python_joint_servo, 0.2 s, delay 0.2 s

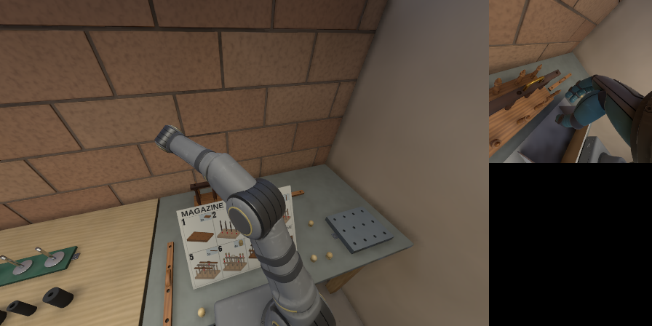R joints -22 28 11 64 -40 100 108, 500 122 305, 0 0 -100, 20 -98 0, 36, tips 13 15 104, 20 64 105, 6 64 105. Torso joints 574. Base. Camera 23 136 720, 76 -22 -61, -28 -96 0
arm.servo_j([-0.375, 0.492, 0.194, 1.121, -0.702, 1.752, 1.877])
arm.gripper.move(0.036)
arm.move_thumb(0.013, 0.015, 0.104)
arm.move_index(0.020, 0.064, 0.105)
arm.move_middle(0.006, 0.064, 0.105)
torso.move(0.574)
base.move(0.000, 0.000, 0.000)

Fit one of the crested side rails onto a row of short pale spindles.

arm.servo_j([-0.488, 0.337, 0.331, 1.341, -0.593, 1.855, 2.194])
